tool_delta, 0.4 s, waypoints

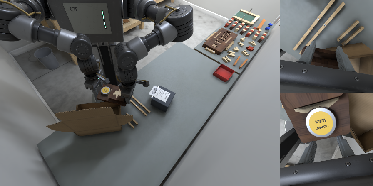R -213 613 408, -2 100 1, -27 1 -96, 51. L -30 611 358, 3 100 -1, -26 0 -97, 50. Base. Camera 1594, 3 84 54, 100 -4 0

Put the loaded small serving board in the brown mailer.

R486576497499501474499 L468535498500497474499 B500500500
